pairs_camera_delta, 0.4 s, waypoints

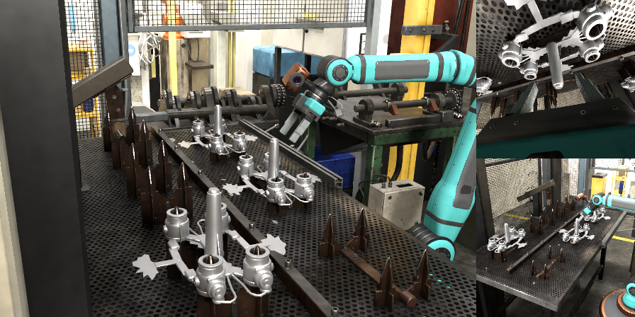R 150 -72 1527, -57 81 12, 24 31 -92, 75. Camera 1480, 1 -95 -31

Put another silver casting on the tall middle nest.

position x=-52 y=+74 z=+10 rotation rx=+0.0 ry=+0.0 rz=-0.1
